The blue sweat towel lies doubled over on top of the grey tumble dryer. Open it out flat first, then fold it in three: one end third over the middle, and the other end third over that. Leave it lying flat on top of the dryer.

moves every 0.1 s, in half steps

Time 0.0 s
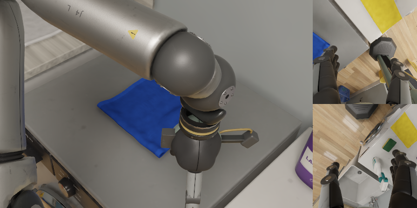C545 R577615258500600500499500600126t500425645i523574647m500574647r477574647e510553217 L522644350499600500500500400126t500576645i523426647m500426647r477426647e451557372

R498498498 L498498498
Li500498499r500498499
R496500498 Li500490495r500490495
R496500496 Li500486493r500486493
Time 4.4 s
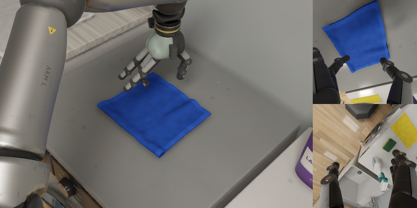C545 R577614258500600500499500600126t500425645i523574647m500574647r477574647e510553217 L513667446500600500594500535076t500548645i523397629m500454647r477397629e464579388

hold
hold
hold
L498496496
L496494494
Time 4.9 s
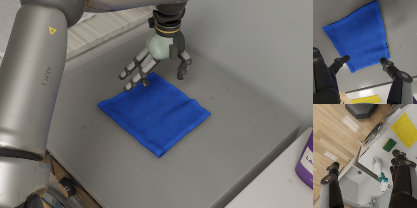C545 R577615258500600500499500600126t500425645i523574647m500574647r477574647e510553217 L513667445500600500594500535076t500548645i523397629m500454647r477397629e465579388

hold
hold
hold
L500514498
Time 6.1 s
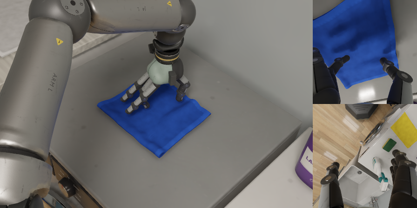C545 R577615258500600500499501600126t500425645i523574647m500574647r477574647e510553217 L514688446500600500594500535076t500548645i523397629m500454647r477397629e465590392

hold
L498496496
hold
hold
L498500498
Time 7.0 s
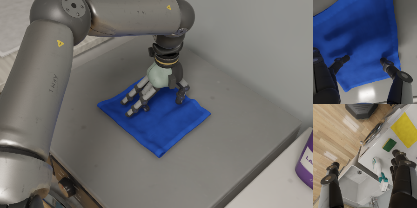C545 R577615258500600500499500600126t500425645i523574647m500574647r477574647e510553217 L514690446500600500594500535076t500548645i523397629m500454647r477397629e465592393

L498506498
L498508496
L496508496
L496508496
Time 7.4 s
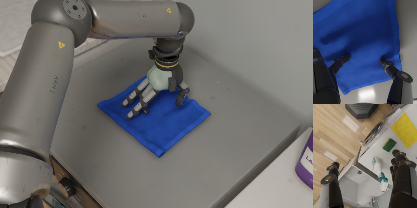C545 R577615258500600500499500600126t500425645i523574647m500574647r477574647e510553217 L514692446500600500594500535076t500548645i523397629m500454647r477397629e465593393

L496508496
L496496496
hold
L498498498m500499500
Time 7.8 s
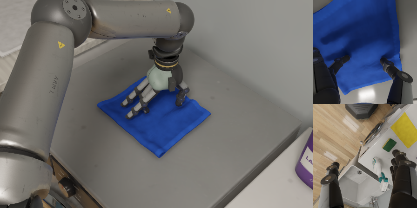C545 R577615258500600500499500600126t500425645i523574647m500574647r477574647e510553217 L514692446500600500594500535076t500548645i523397629m500455647r477397629e465593393

hold
hold
Lt500500501
L502498496500504500500
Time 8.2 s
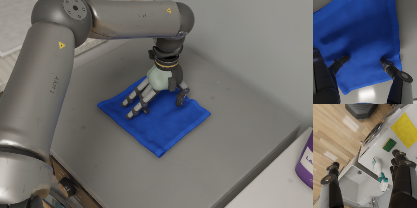C545 R577615258500600500499500600126t500425645i523574647m500574647r477574647e510553217 L514692446500600500594500535076t500548645i523397629m500454646r477397629e465593393

L508500495500510500500
L518498497500516500500
L526498496500520500500
L534500496500526500500
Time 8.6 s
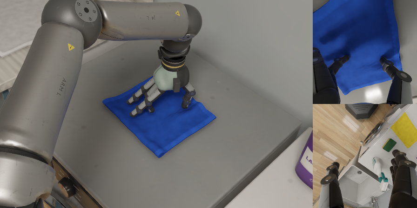C545 R577614258500600500499500600126t500425645i523574647m500574647r477574647e510553217 L519692446500600500598500522076t500547645i523397629m500453646r477397629e470593393

L538498496500530500500t500501500
L538498496500530500500
L538498496500530498500m500501501
L538498496500532498500
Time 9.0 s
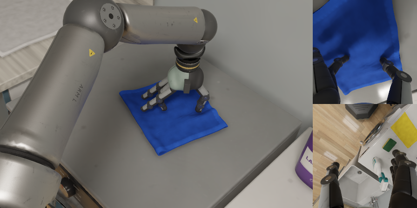C545 R577615258500600499499501600126t500425645i523574647m500574647r477574647e510553217 L528692445500600500600500499077t500547645i523397629m500453647r477397629e479592390

L536498496502532500500t500501499
L538498496502532500500
L540498495500532500500t500497500i500501501m500507500r500501501
L532498496500528500500t500492500i500505504m500514499r500505504
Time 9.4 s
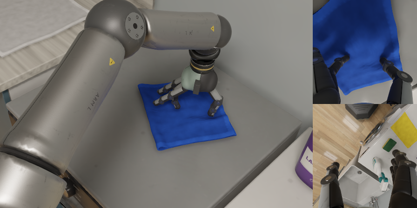C545 R577615258500600500499501600126t500425645i523574647m500574647r477574647e510553217 L537692444499600500597501474073t500546645i523397629m500455647r477397629e488591387

L528498496500524498500t500490500i500508507m500517498r500508507
L520498497500518498500t500491499m500512498
L514498497500514500500t500492499i500506505m500508499r500506505
L508498497500508500500t500494500i500505504r500505504
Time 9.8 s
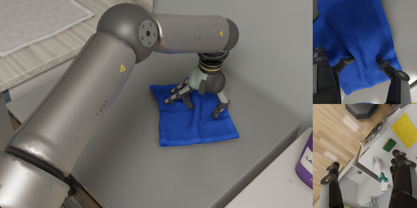C545 R577614258500600499499501600126t500425645i523574647m500574647r477574647e510553217 L541693444499600500592500462050t500536644i523405636m500469645r477405636e493592385

Li500502502r500502502
Lt500497501i500499499m500501501r500499499
Lt500498500i500497497r500497497
Li500495496r500495496
L498488498i500494495r500494495
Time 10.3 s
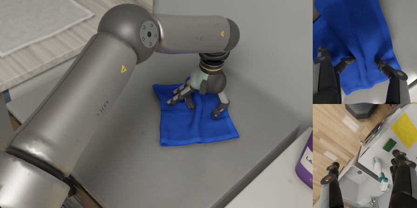C545 R577614258500600500499500600126t500425645i523574647m500574647r477574647e510553217 L542693444500600500592500462046t500533645i523408638m500470646r477408638e493592385

L498470498i500493494r500493494
L503456492502496500500t500499500i500493494r500493494
L513452483502488502500t500501500m500497500
L524456474502480506500t500505500i500494495m500494500r500494495
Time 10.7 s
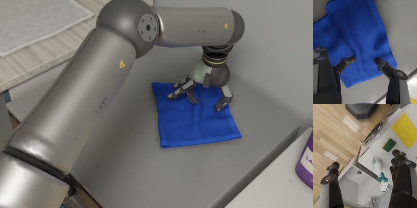C545 R577614258500600499499501600126t500425645i523574647m500574647r477574647e510553217 L543685443499600500594501466045t500533644i523405635m500470646r477405635e494588383

L536470470501472508500t500509500m500491500
L540480467501468510500t500511500i500496497m500489500r500496497
L540482465501466510500t500512500i500496497m500488500r500496497
L538482465503470508500i500496497r500496497
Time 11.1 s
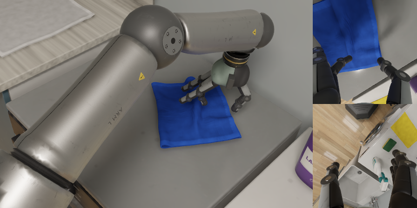C545 R577615258500600499499501600126t500425645i523574647m500574647r477574647e510553217 L552680436492600500599508488066t500542645i523402633m500459646r477402633e504588377

L530484470502474506500i500496496m500495500r500496496
L521488477500480506500
L515490483500486504500
L509494489500492502500
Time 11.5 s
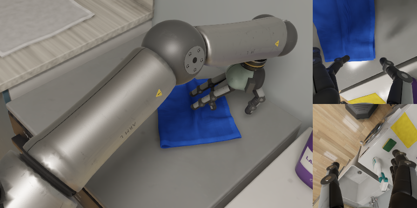C545 R577614258500600500499500600126t500425645i523574647m500574647r477574647e510553217 L558678431487599500599513504075t500547645i523398630m500454646r477398630e512591372

hold
hold
hold
hold
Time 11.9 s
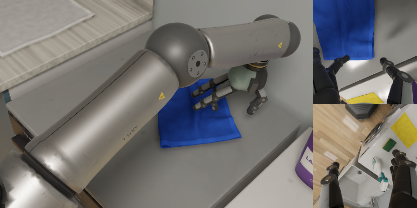C545 R577614258500600499499501600126t500425645i523574647m500574647r477574647e510553217 L558678431487599499599513506075t500547645i523398629m500454646r477398629e512591372

hold
hold
L496496498
hold
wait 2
